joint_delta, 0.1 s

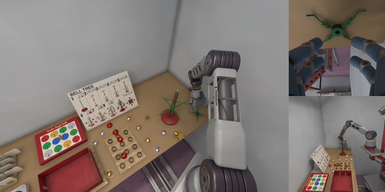R joints 55 63 82 -20 62 69, 466 -487 77, -48 17 -86, -35 -94 1, 45, tips 18 -31 147, 18 31 147, -18 31 147, -18 -31 147. Torso joints 521. Base. Camera 360 223 939, 43 -46 -78, -73 -68 0

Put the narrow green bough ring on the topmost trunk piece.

R498515497483492483499t500500500i500500500m500500500r500500500
